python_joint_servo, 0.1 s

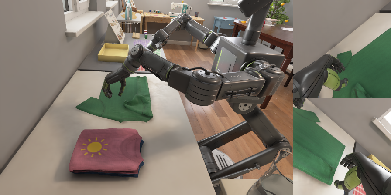R joints 117 54 -117 117 -113 62 -110, 494 -212 63, 0 0 -100, 100 0 0, 52, tips 15 13 124, 21 80 125, 4 80 125, -13 81 122, -28 83 109. L joints 94 28 -89 83 -118 72 -121, 614 105 70, 0 -1 -100, -100 0 0, 26, tips 15 -26 124, 21 -67 125, 4 -67 125, -13 -68 122, -27 -69 109. Torso joints 303. Base. Camera 531 826 495, -7 -85 -52, -100 4 7
right.servo_j([2.044, 0.934, -2.047, 2.040, -1.974, 1.087, -1.912])
right.gripper.move(0.052)
right.move_thumb(0.015, 0.013, 0.124)
right.move_index(0.021, 0.080, 0.125)
right.move_middle(0.004, 0.080, 0.125)
right.move_ring(-0.013, 0.081, 0.122)
right.move_little(-0.028, 0.083, 0.109)
left.servo_j([1.644, 0.483, -1.560, 1.448, -2.055, 1.263, -2.103])
left.gripper.move(0.026)
left.move_thumb(0.015, -0.026, 0.124)
left.move_index(0.021, -0.067, 0.125)
left.move_middle(0.004, -0.067, 0.125)
left.move_ring(-0.013, -0.068, 0.122)
left.move_little(-0.027, -0.069, 0.109)
torso.move(0.303)
base.move(0.000, 0.000, 0.000)

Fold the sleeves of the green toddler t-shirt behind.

right.servo_j([2.051, 0.939, -2.045, 2.055, -1.976, 1.096, -1.904])
right.move_thumb(0.015, 0.014, 0.124)
right.move_index(0.020, 0.080, 0.125)
left.servo_j([1.647, 0.493, -1.559, 1.470, -2.057, 1.269, -2.093])
left.move_index(0.021, -0.068, 0.125)
left.move_middle(0.004, -0.068, 0.125)
base.move(0.020, -0.010, 0.001)
